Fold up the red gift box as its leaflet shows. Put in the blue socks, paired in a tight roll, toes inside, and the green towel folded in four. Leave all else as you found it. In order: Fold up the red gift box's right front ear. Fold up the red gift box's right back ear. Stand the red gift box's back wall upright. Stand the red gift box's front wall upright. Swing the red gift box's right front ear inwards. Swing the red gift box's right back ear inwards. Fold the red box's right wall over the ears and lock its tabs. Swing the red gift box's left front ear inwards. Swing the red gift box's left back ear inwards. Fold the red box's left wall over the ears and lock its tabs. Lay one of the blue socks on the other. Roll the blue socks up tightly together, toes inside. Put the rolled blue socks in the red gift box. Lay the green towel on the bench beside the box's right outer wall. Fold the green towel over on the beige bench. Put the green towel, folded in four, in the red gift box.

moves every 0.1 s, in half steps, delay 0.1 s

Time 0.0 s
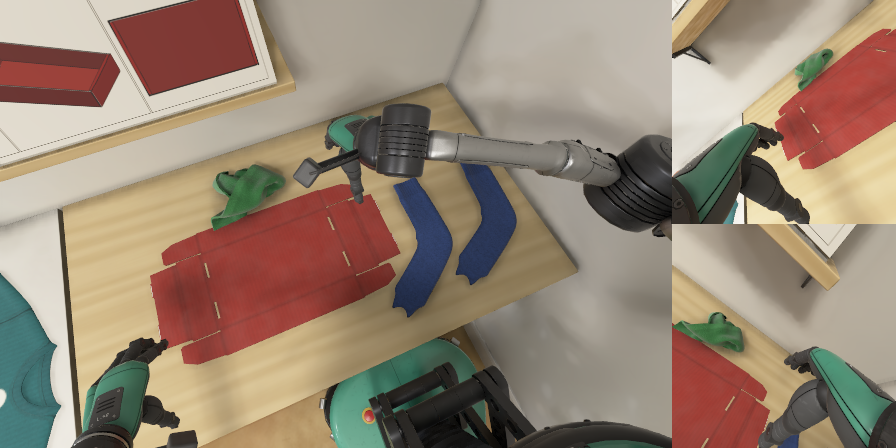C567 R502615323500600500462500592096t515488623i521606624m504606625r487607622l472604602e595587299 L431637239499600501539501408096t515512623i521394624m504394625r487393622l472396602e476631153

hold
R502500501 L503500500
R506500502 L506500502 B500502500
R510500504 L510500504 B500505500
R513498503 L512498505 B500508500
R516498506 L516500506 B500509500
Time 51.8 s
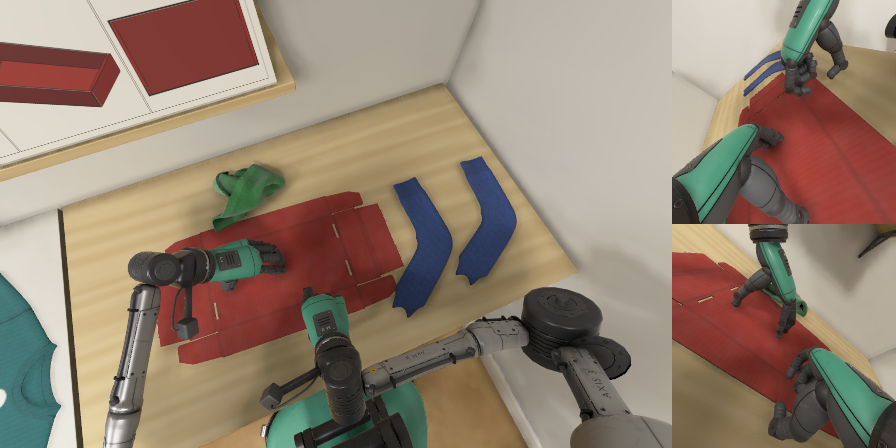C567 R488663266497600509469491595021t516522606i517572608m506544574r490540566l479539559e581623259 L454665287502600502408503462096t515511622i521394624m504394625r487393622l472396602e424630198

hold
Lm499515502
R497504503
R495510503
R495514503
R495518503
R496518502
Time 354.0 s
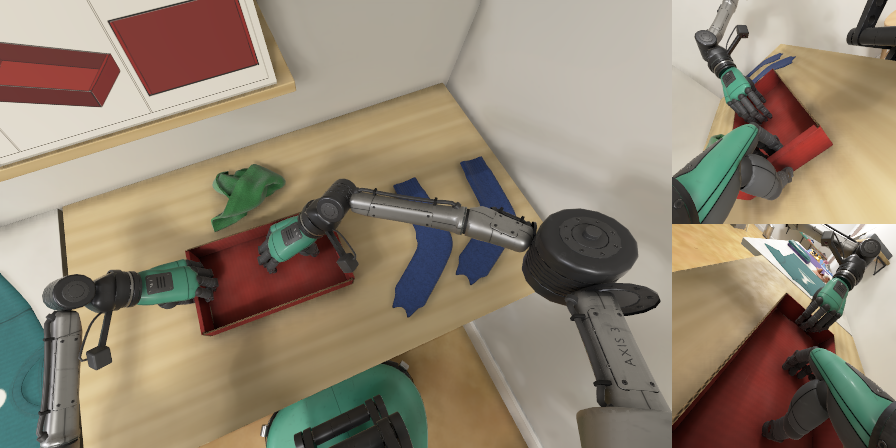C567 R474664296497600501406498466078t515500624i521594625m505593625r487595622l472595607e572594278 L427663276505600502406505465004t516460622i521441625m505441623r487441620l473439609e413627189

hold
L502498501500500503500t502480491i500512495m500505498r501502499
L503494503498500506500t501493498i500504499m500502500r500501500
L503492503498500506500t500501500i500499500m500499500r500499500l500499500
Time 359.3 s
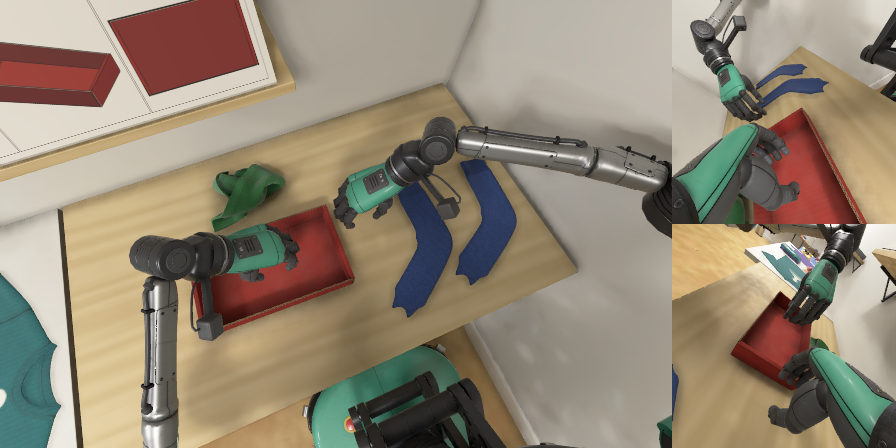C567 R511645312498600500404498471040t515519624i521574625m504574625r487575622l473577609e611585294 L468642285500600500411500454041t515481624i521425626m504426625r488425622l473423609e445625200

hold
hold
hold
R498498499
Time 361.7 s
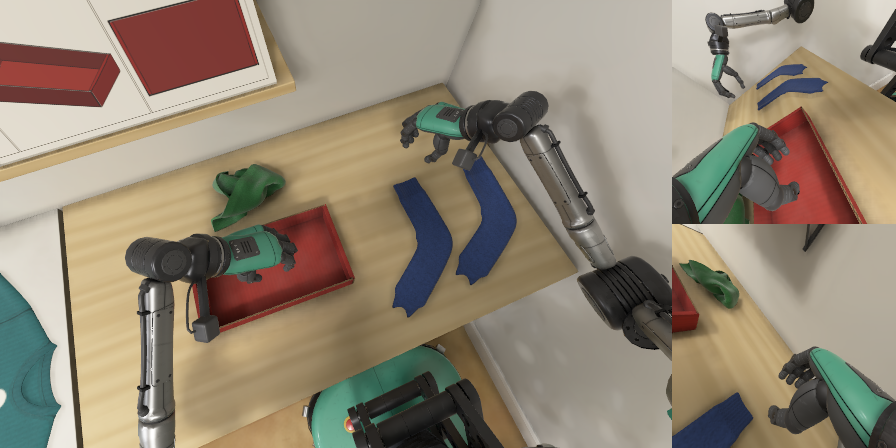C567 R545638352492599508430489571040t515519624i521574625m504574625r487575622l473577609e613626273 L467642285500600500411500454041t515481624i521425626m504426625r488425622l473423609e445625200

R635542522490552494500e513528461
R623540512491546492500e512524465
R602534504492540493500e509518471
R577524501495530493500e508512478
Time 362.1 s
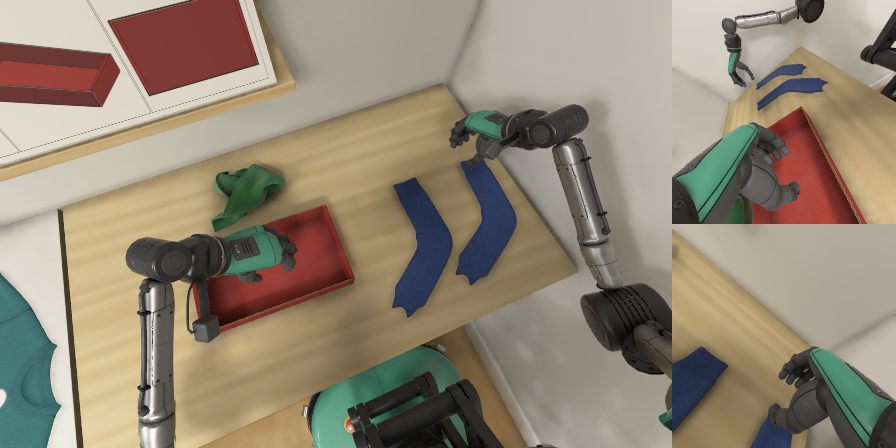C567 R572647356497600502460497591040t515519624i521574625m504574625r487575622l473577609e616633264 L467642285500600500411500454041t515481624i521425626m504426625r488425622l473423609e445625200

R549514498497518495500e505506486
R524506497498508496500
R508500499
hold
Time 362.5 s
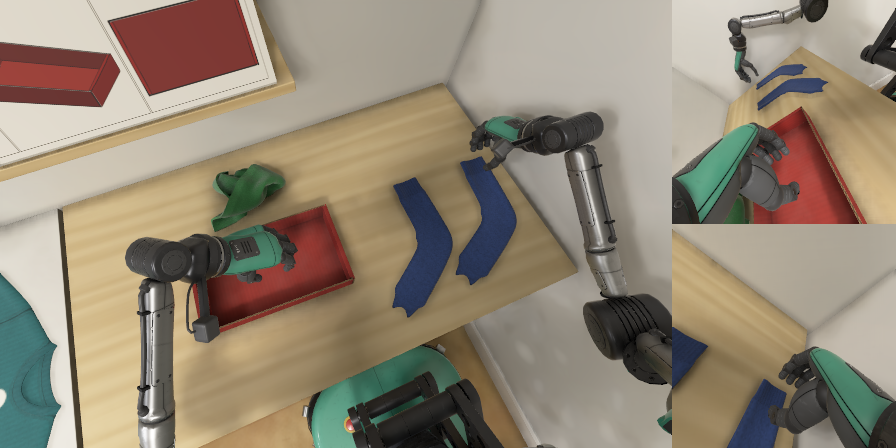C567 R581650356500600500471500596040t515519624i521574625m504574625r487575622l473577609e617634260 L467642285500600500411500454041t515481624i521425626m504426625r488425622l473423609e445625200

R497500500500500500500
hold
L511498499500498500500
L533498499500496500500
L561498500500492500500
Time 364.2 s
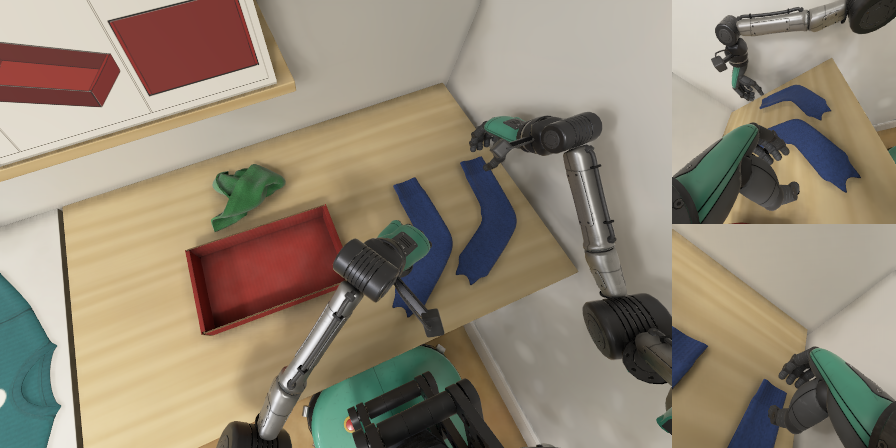C567 R581650356500600500471500596040t515519624i521574625m504574625r487575622l473577609e617635261 L530643289500600500429500430041t515481624i521425626m504426625r488425622l473423609e468635213

L604512514500490500500e541484547
L606512516501490498500
R501500498 L606514516501490498500
L607516517503490500500e569488536
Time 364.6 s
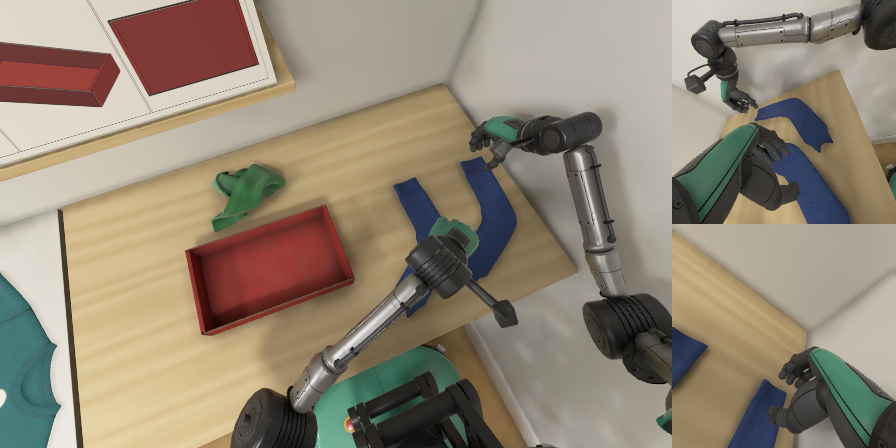C567 R581650356500600500471500596040t515519624i521574625m504574625r487575622l473577609e617635261 L552645292500600500434499425041t515481624i521425626m504426625r488425622l473423609e477632223

L606518518500490500500e553468549
L593518518500490500500e539456553
L571514517501492498500e527458542
L545508510e516470527
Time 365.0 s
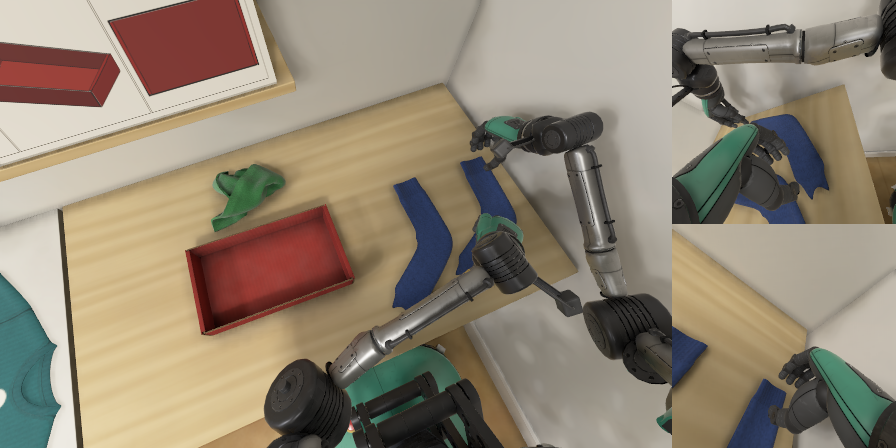C567 R581650356500600500471500596040t515519624i521574625m504574625r487575622l473577609e618635261 L572649296499600499439499421041t515481624i521425626m504426625r488425622l473423609e489626233

L520504504501498498500
hold
hold
hold
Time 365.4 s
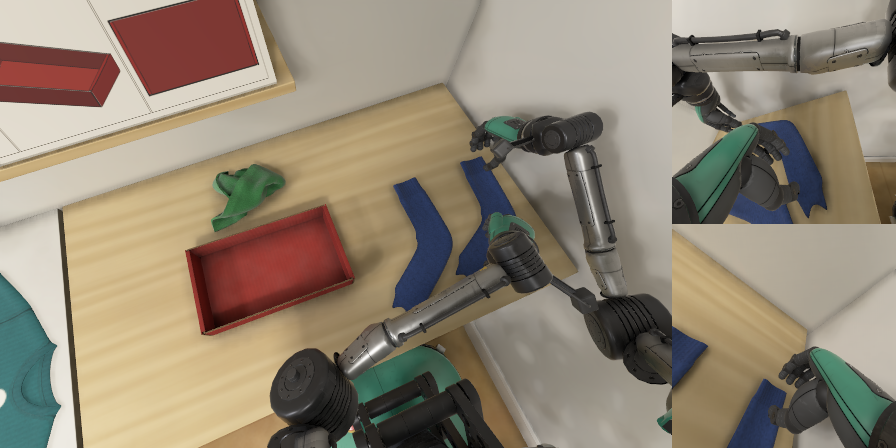C567 R581650356500600500471500596040t515519624i521574625m504574625r487575622l473577609e617635261 L576649297500600500440500420041t515481624i521425626m504426625r488425622l473423609e491622236

hold
hold
L498500499
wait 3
R500508500 L500508500e496496502
R500518500 L500518500e490494505
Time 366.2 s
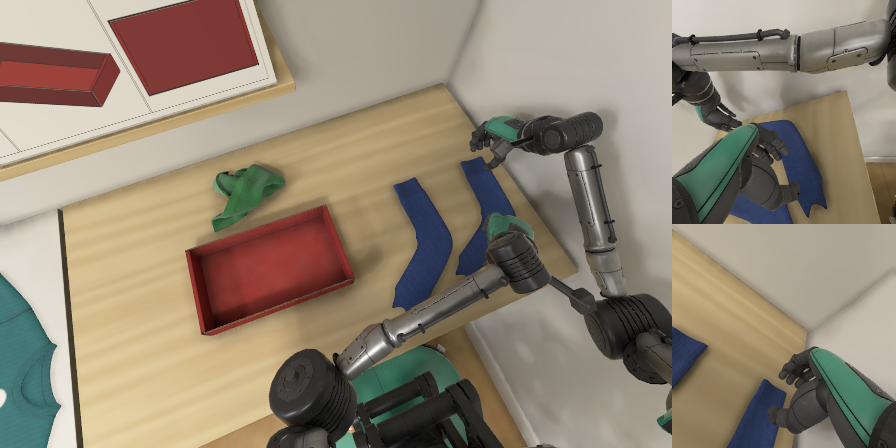C567 R581650356500600500471500596040t515519624i521574625m504574625r487575622l473577609e617635261 L576650297500600500440500420041t515481624i521425626m504426625r488425622l473423609e491622236

R501528498 L498528499e486490507
R501532498 L498534499e484488510
R503534500 L500536500e484484510
R501538498 L500538500e485486511
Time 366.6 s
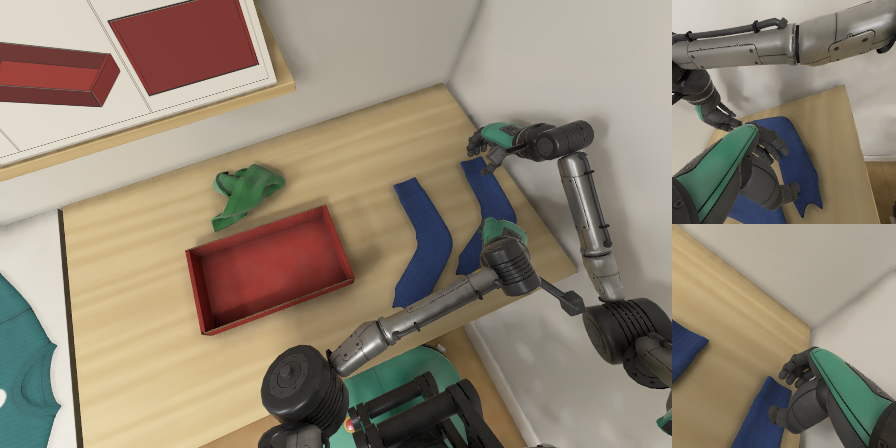C567 R581656356500600500471500596040t515519624i521574625m504574625r487575622l473577609e617635259 L576656297500600500440500420041t515481624i521425626m504426625r488425622l473423609e488621237

R501538498 L498536499e488484511
R500536500 L498536499e489484509
R502526501 L500528500e492486509
R501520498 L500522500e496490507
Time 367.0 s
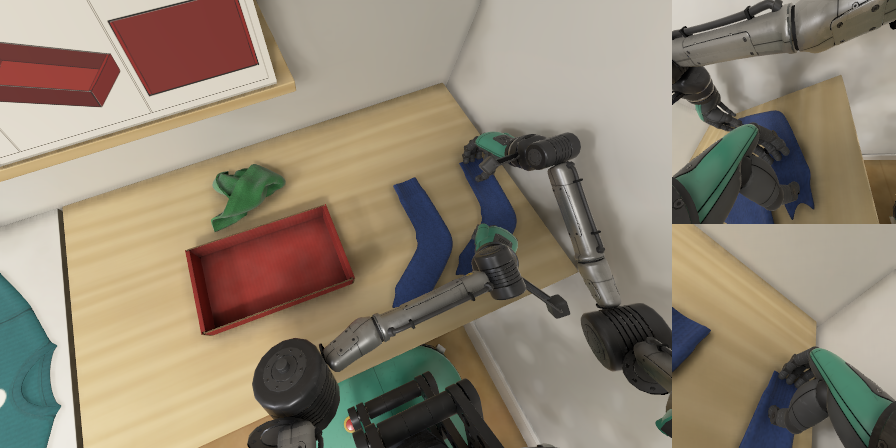C567 R581663356500600500471500596040t515519624i521574625m504574625r487575622l473577609e617637257 L576663297500600500440500420041t515481624i521425626m504426625r488425622l473423609e486617239

R501516498
hold
Rm500501501
Rm500502501 Li500501499
Rt500501500i500502501
hold
Rm500503501
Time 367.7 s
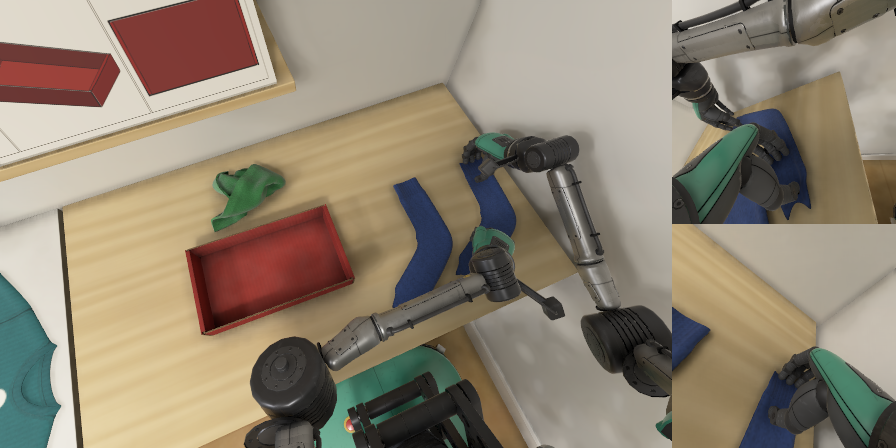C567 R581663357499600502471498596039t515519624i521573625m504573625r487575622l473577609e617637256 L576665297500600500440500420040t515481624i521426625m504426625r488425622l473423609e485616240

hold
Ri500503500 L500502503
hold
L502502504
hold
L500502503
Ri500503501m500503502
R501514498 L500504503
R501512498 L500506503
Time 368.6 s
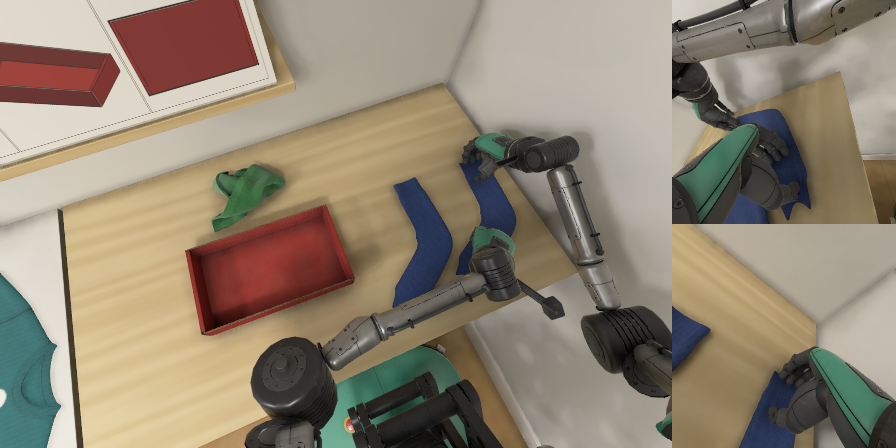C567 R581663356500600502471498596040t515519624i521574625m504574625r487575622l473577609e617637256 L576665297500600500440500420040t515481624i521426625m504426625r488425622l473423609e485616240

R501510498 L499508502
L499512502i500499501m500498501
R500508500
hold
Lt500499501
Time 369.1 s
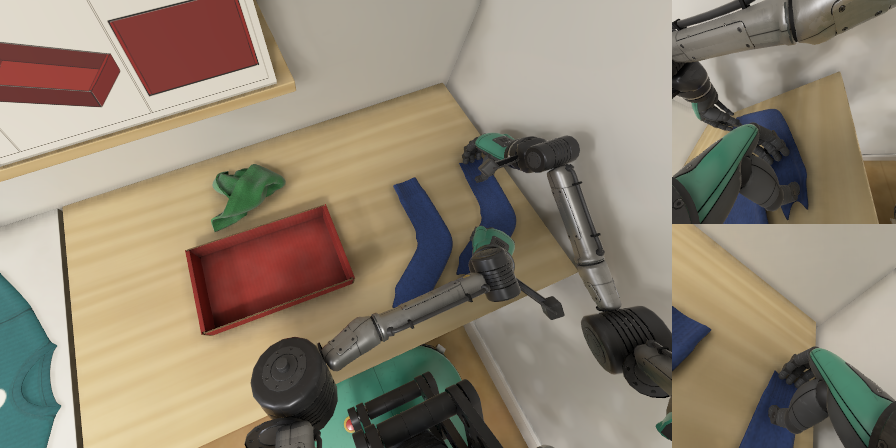C567 R581663356500600502471498596040t515520624i521575626m504575626r487575622l473577609e617637256 L576665297500600501440501420040t515481624i521427625m504426625r488425622l473423609e485616240

Rm500503500
Li500498500
Ri500501500 Li500498500m501498501
Lt500499500i500498500
Rm499501501 Li500498500
L497514500
Rt500503500i500498500m500498500r500497500l500498500 Lt500495499i500502500m500502500r500503500l500502500
Rt500505500i500495500m500495500r500495500l500496500 L499510502t500494500i500505500m499505500r500505500l500504500
Rt500505500i500495500r500495500l500496500 L499508502r500505500
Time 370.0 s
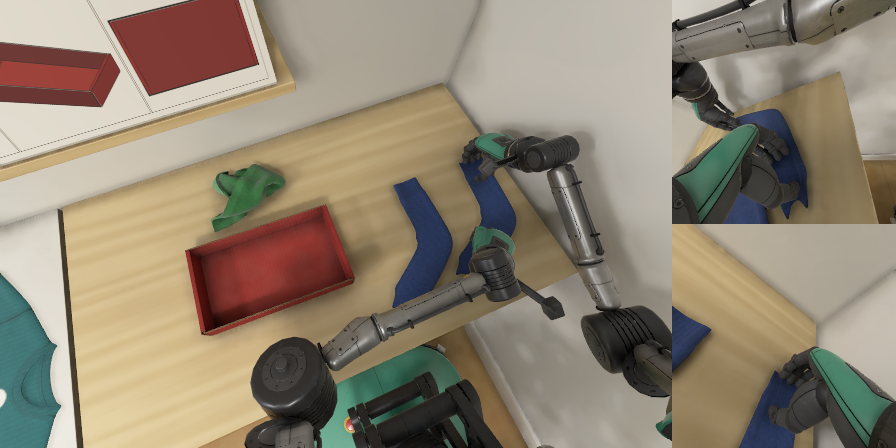C567 R581663356500600501471499596040t515520624i521575626m504575625r487575622l473577609e617637256 L576665297500600501440501420040t515480625i521425625m505426625r488426622l473423609e485616240

Rt500505500i500494500m500495500r500495500l500496500 Lt500495500i500505500m500505500r500505500l500504500
Rt500504500i500494500m500495500r500495500l500495500 Lt500494500i500505500m500505500r500505500l500504500
Rt500504500i500494500m500495500r500495500 Lt500494499i500505500m500505500r500505500l500504500
Rt500505500i500494500m500495500r500495500l500495500 L499508502t500494500i500505500m500505500r500505500l500505500
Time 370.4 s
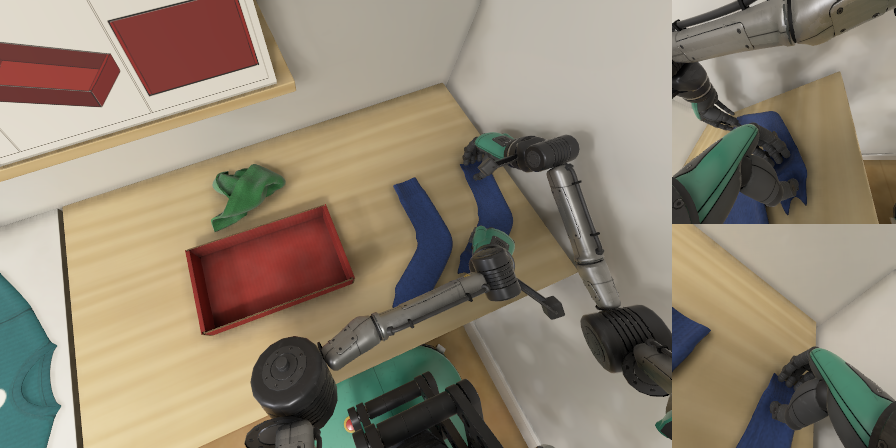C567 R581663357500600501471499596028t515526625i521569626m504569625r487568622l472571609e617637256 L576665297500600500440500420030t515476625i521431625m504432625r488433622l473429609e485616240

Rt500505500i500494500m500495500r500495500l500495500 Lt500494500i500505500m500505500r500505500l500505500
Rt500505500i500494500m500495500r500495500l500495500 Lt500495500i500506500m500505500r500505500l500505500
Rt500505500i500494500m500495500r500495500l500494500 Lt500494500i500506500m500505500r500505500l500505500
Rt499506499i500494499m500495500r500494500l500494500 Lt501493500i500506500m500505500r500505500l500505500
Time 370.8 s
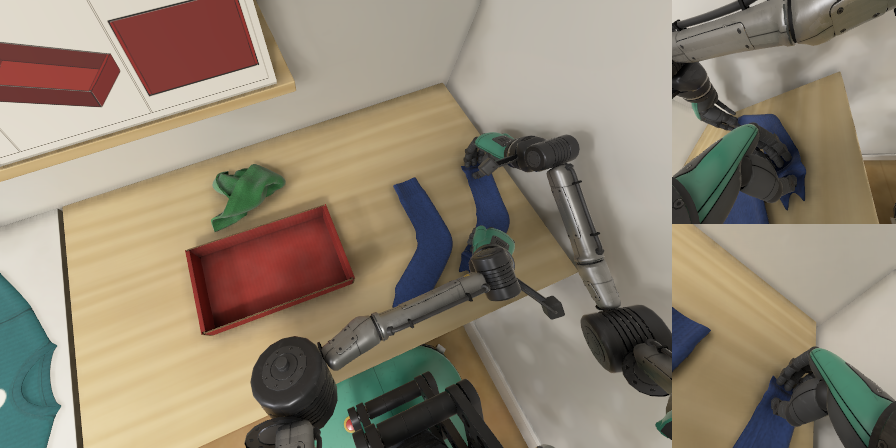C567 R581663356500600501471499596017t516530625i521563626m504562625r487562622l472565609e617637256 L576665297500600500440500420018t514471625i521437626m504438625r488439622l473435609e485616240

Rt499506499i500493499m500495500r500494500l500494500 Lt501493500i500506500m500505500r500505500l500505500
Rt500506500i500494500m500495500r500494500l500494500 Lt501493500i500507500m500505500r500505500l500506500
Rt500505500m500495500r500494500l500494500 Lt500493499i500507499m500505500r500505500l500506500
Rt500506499i500495500m500495500r500494500l501494500 Lt500493499i500508499m500506500r500505500l500506500
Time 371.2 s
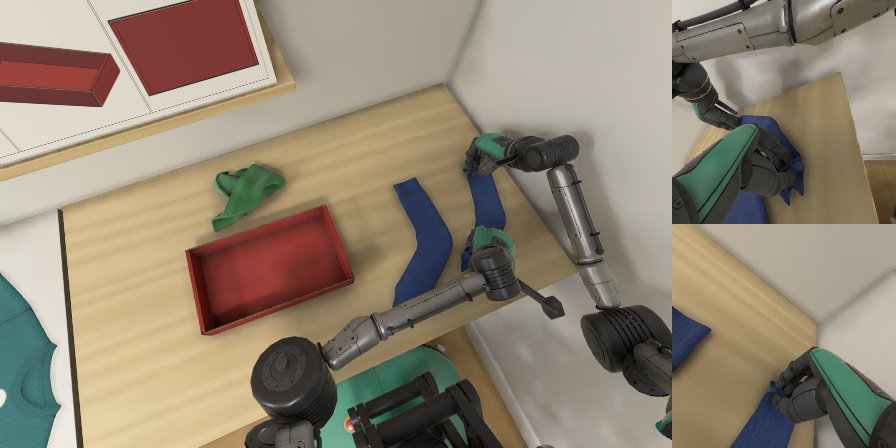C567 R581663356500600501471499596006t515534625i521555625m504556625r487554622l472557610e617637256 L576665297500600501440501420006t515464625i521443626m504444626r488445622l473441610e485616240

Rt500508499i500494499m500495500r500494500l501494500 Lt500492499i500508498m500506499r500505500l500506500
Rt500508499i500494499m500495500 Li500503499m500506499r500505500l500506500
Rt500502499i500495498m500495500 Lt500494498i500506498m500502499
Rt500509497m501498499 Lt501490496i499509497m500503498
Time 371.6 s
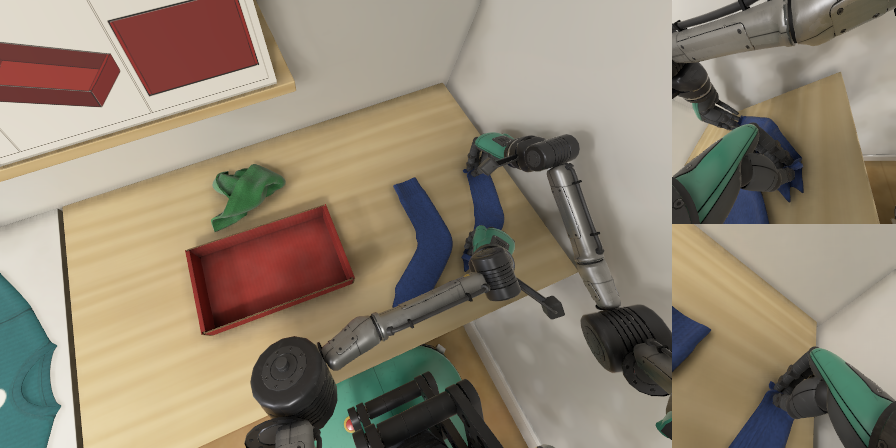C567 R581663356500600501471499596000t515537626i521552626m504551626r487547622l473550610e617637256 L576665297500600501440501420000t515461626i522446627m504448626r487451622l472449610e485616240

Rt501514496i500493498m501497499 Lt501486495i499511497m501504498
Rt501517495i499492497m501497498 Lt501485495
hold
Ri499492497m500497498
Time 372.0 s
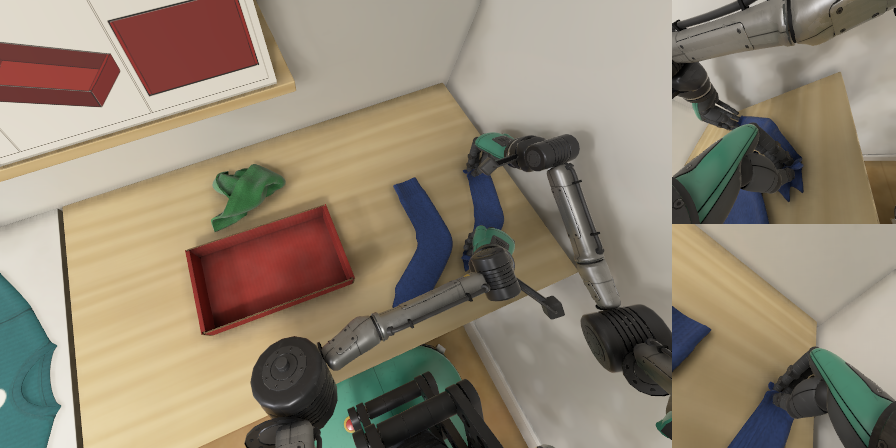C567 R581663356500600501471499596000t515537625i521551626m504549626r487547622l473549610e617637256 L576665297500600501440501420000t515461625i522447627m504448626r487453622l473451610e485616240

R503498497 L502500504
R505488491 L508490509
R508470485 L512476516
R506456481 L514460517e513470519
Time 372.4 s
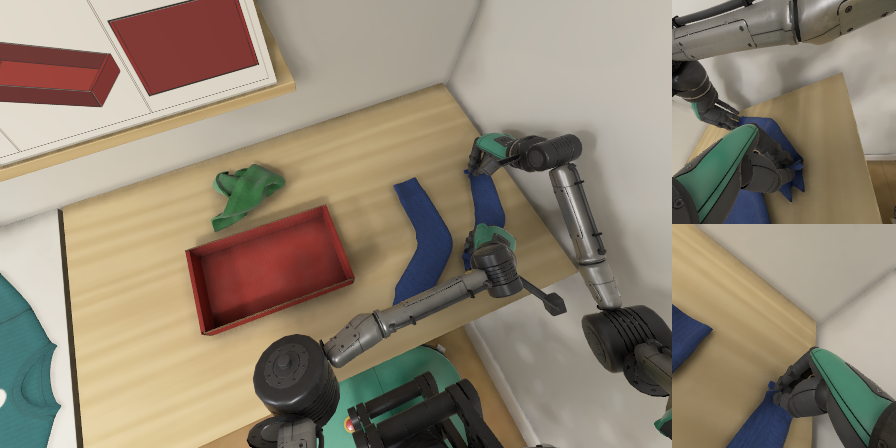C567 R582662355500600500471500596000t515538625i521551626m504549625r487547622l473549610e618637256 L577664299500600500440500420000t515462625i522447626m504448626r488453622l473451610e486616240

R502448480 L508454509e502458525
R496448480 L502452501e494460522
R486450483 L491454495e483464517
R476450482 L484452488e473460516
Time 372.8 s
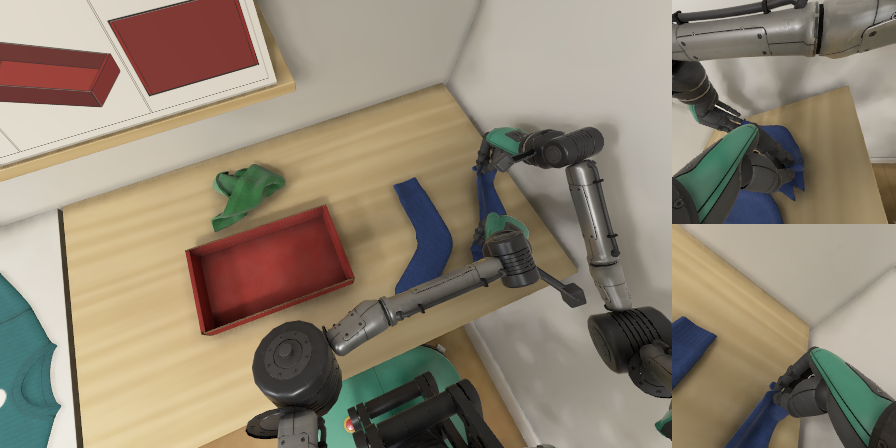C567 R582652351500600500471500596000t515538625i521551626m504550625r487547622l473549610e620637256 L578655300500600500440500420000t515462625i522447626m504448626r488453622l473451610e487609245

R467454479 L477454480e467464511
R463458476 L474456475
R461466474 L471464472
R461478474500496500500 L471474472499498502500
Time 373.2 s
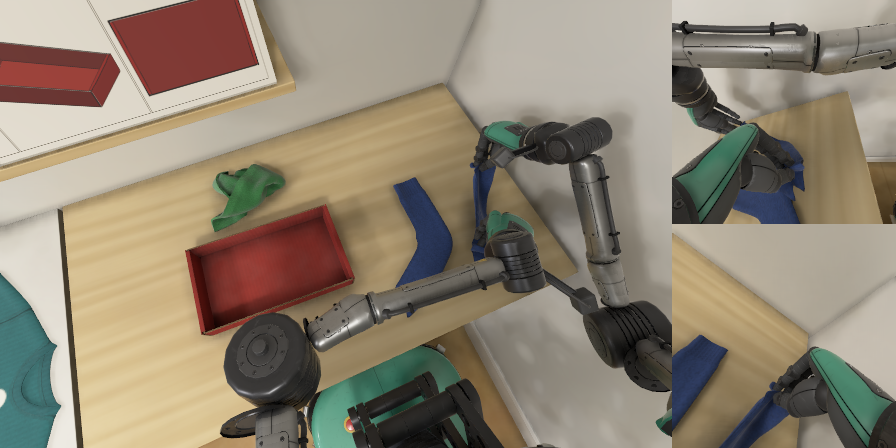C567 R576643346500600500471500596000t515538625i521551626m504550625r487547622l473549610e618636258 L574645296500600501440501420000t515462625i522447626m504448626r488453622l473451610e480603246

R460484473500492500500 L470480471499494502500
R460488470500490500500 L468484470499492502500
R457490467497490500500 L465488467500490500500
R454492465497490500500 L462490464500490500500
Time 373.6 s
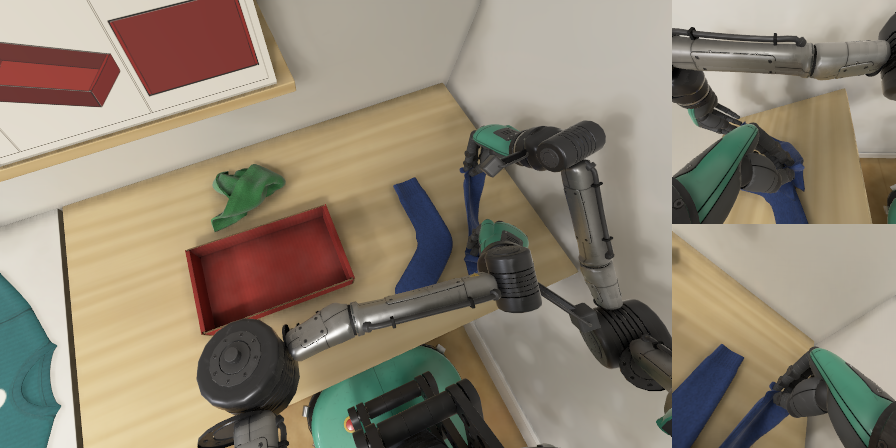C567 R568639340500600501466499594000t515539625i521551626m504550625r487547622l473549610e616637258 L568641290500600501444500417000t515462625i522447626m504448626r488453622l473451610e474602245

R460492470500492500500 L467494468497490500500
R470496476 L474496475
R482500487500498500500 L486498485499496502500e484494497
R492502493499498502500
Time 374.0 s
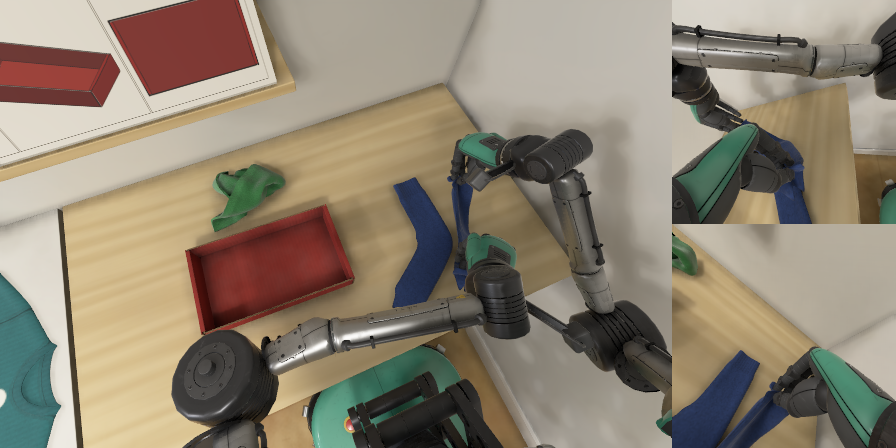C567 R560638335500600500462500593000t515539625i521551626m504550625r487547622l473549610e613638257 L561640284500600500449500414000t515462625i522447626m504448626r488453622l473451610e467603242

hold
hold
hold
hold
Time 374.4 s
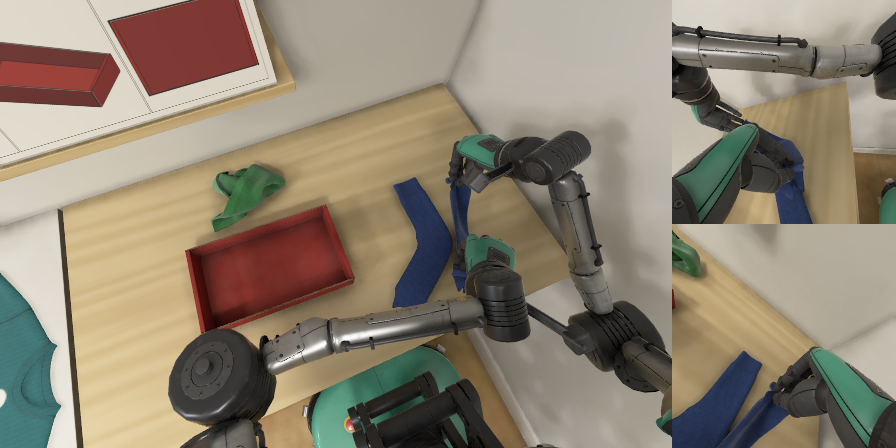C567 R560639334500600500461500592000t515539625i521551626m504550625r487547622l473549610e613638257 L561640284500600500449500414000t515462625i522447626m504448626r488453622l473451610e466602242

hold
R501498498 L498500499
R500496497 L500500497
R500496497
hold
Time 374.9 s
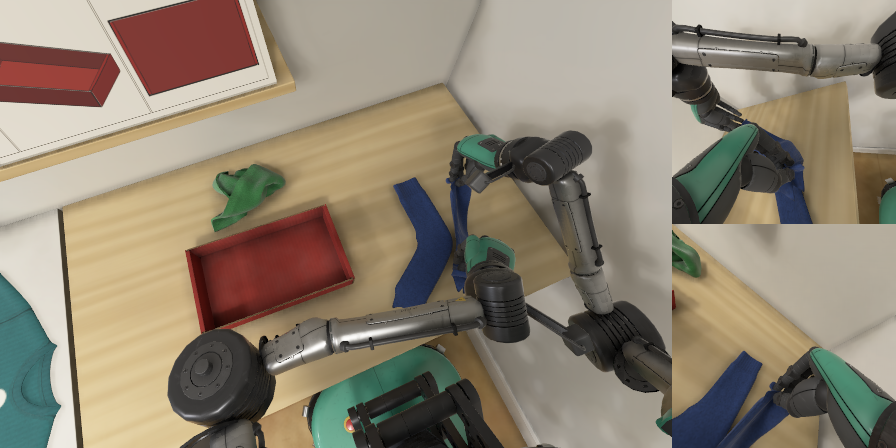C567 R560638334500600500461500592000t515539625i521551626m504550625r487547622l473549610e613638257 L561640284499600500449500414000t515462625i522447626m504448626r488453622l473451610e466602242

hold
R498506499 L496506502
R494512498 L492512503
R488520495 L486520504
R484524497 L485524502
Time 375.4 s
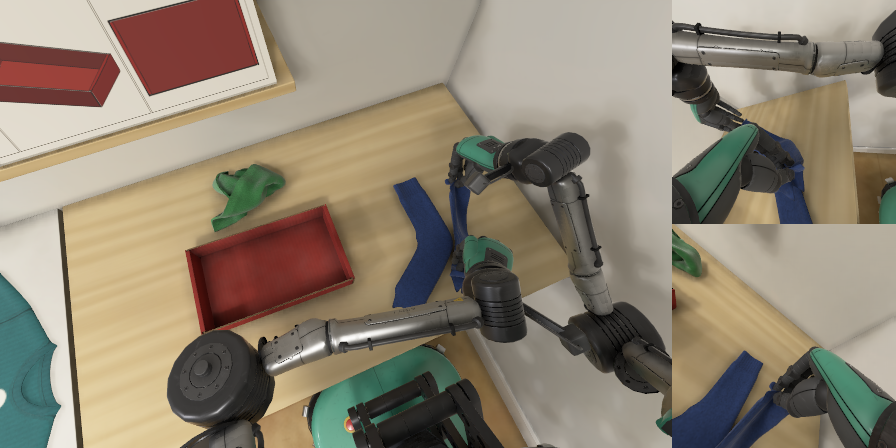C567 R559639334500600500461500592000t515539625i521551626m504550625r487547622l473549610e613638256 L560641284499600500449500414000t515462625i522447626m504448626r488453622l473451610e466603241

R481528497 L482526503
R481528497 L480526501
R480524498 L480524501
R477522502 L479522500
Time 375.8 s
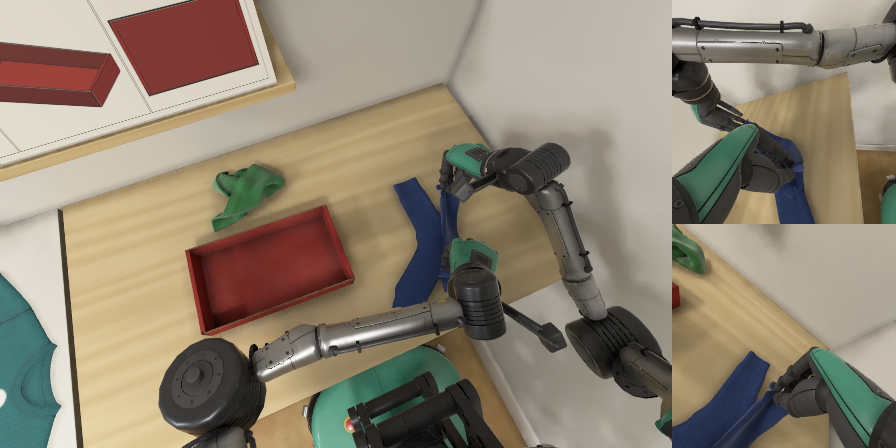C567 R556645333500600500461500592000t515539625i521551626m504550625r487547622l473549610e612639255 L557646285499600500449500414000t515462625i522447626m504448626r488453622l473451610e463605239

R475520502 L475520502
R475520502 L473520500
R473520500501500498500 L473520500
R475520502 L476520500
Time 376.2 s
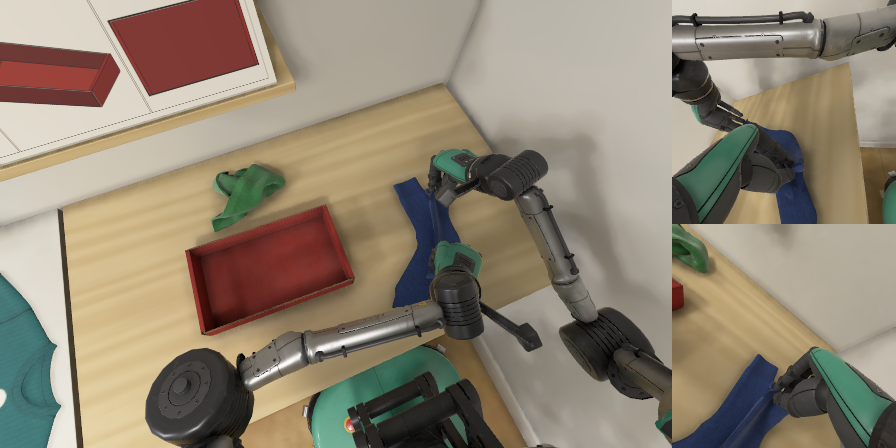C567 R551649334500600500461500592000t515539625i521551626m504550625r487547622l473549610e610640254 L552651285499600500449500414000t515462625i522447626m504448626r488453622l473451610e459606236

R476520500 L477520502
R479522500 L477522502
R479524500 L479524500
R482526500 L479526500
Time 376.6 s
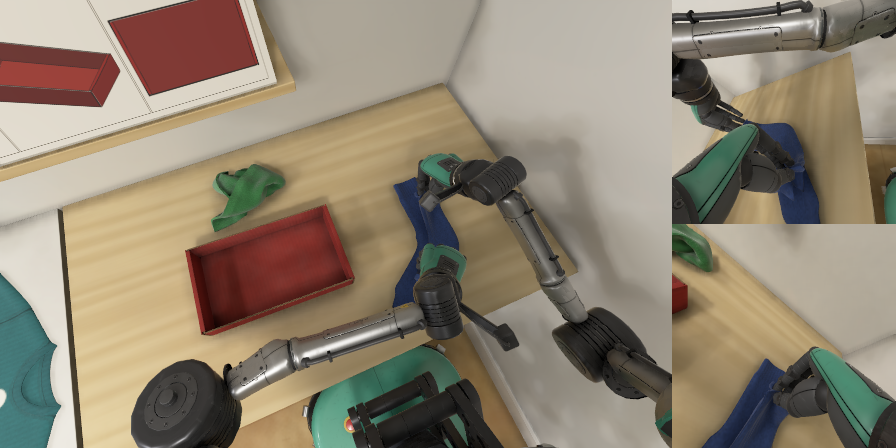C567 R546653334500600500461500592000t515539625i521551626m504550625r487547622l473549610e607641254 L547655285499600500449500414000t515462625i522447626m504448626r488453622l473451610e455607233

R483526501 L483528501
R484526500 L485528502
R489522501 L489522501
R493516499 L493516499e494498495
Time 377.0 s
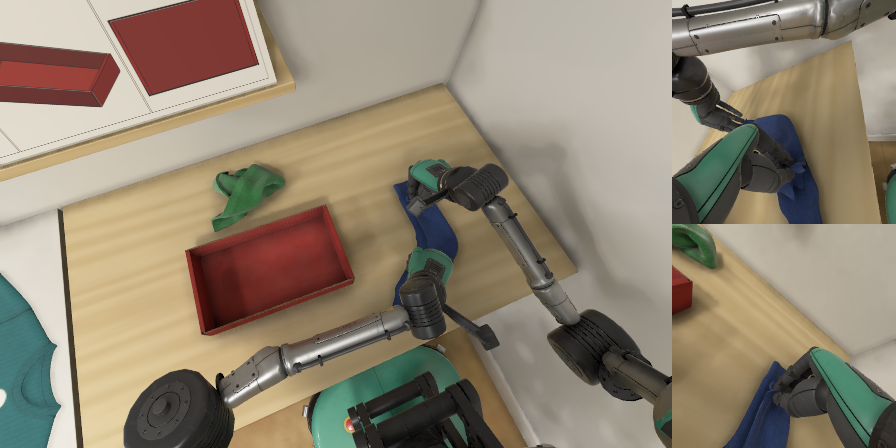C567 R542659334500600500461500592000t515539625i521551626m504550625r487547622l473549610e605641253 L543661285499600500449500414000t515462625i522447626m504448626r488453622l473451610e453609230

Le496496499
hold
L500500500
R500500500
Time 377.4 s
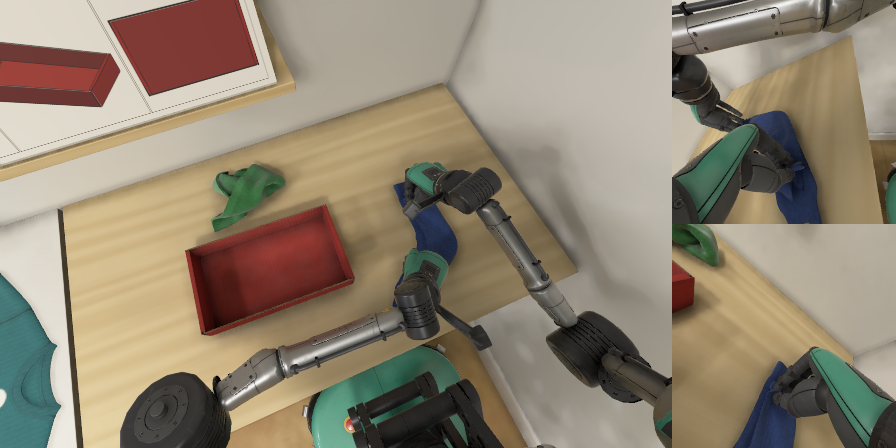C567 R541661334500600500461500592000t515539625i521551626m504549625r487547622l473549610e605642252 L542663285499600500449500414000t515462625i522447626m504448626r488453622l473451610e453609229

hold
hold
R497500503 L498500499
R493500508 L494500498
R489500512 L493502496
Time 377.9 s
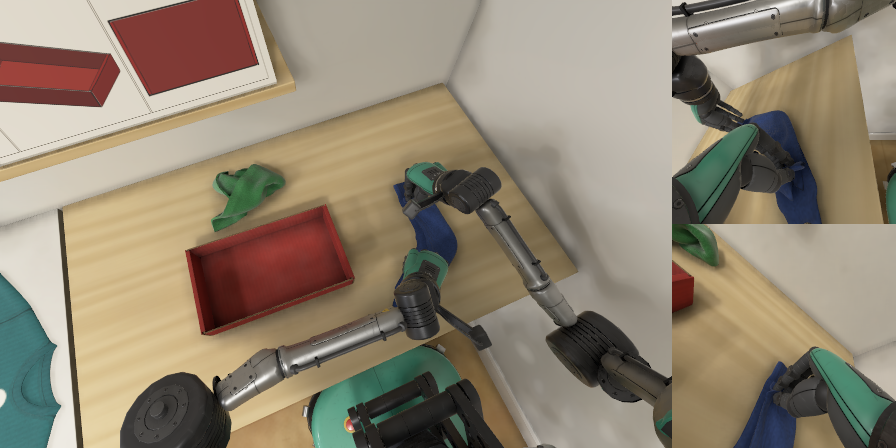C567 R541661335500600500461500592000t515539625i521551626m504549625r487547622l473549610e605642252 L542663285499600500449500414000t515462625i522447626m504448626r488453622l473451610e452609229

R487500512 L493502496
R491502511 L495504496
R496502505 L497506497
R499504502 L498506499
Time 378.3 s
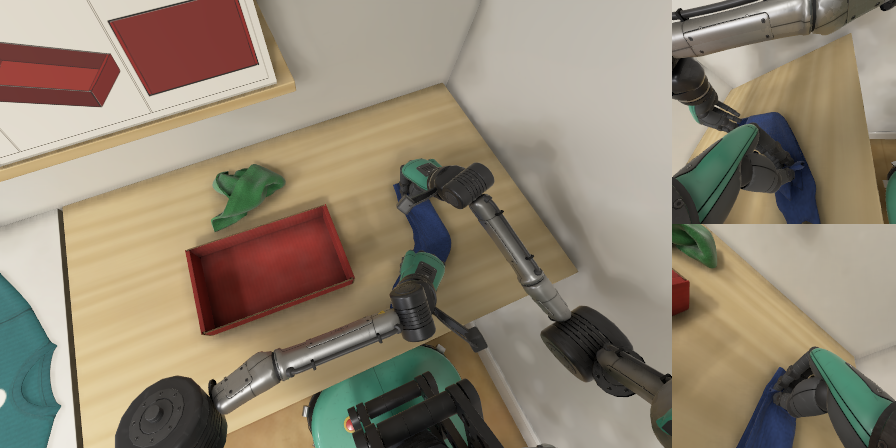C567 R539661337500600500461500592000t515539625i521551626m504550625r487547622l473549610e603641254 L541664285499600500449500414000t515462625i522447626m504448626r488453622l473451610e451609228

R500506500 L500506500
R500506500
hold
hold
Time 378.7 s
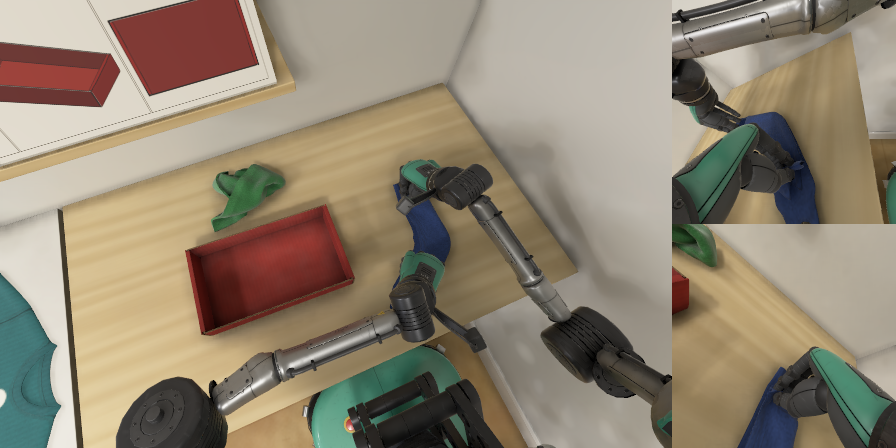C567 R539662337500600500461500592000t515539625i521551626m504550625r487547622l473549610e602641254 L541664285499600500449500414000t515462625i522447626m504449626r488453622l473451610e451609228

R500502503t501511496i499494498m500499499r500503500l499502500 L500504497t501488496i499507498m500502499r500497500l499498500
R499500504t500499499i500506501m500510501r500511501l497510501 L498504496t501501499i499493501m499491500r499489501l498488501
R498500506t500485500i500518501m500522502r499520501l498523501 L495504493t500515499i499483500m500481500r499478502l499480501
R498500506t500480500i500522501m500525501r500521500l500524500 L495502493t500520499i499480499m500477500r500479500l500478500
R496500507t500481500i500520498m500516499r501514499l502516499 L495504493t500521499i500479498m500481499r501487499
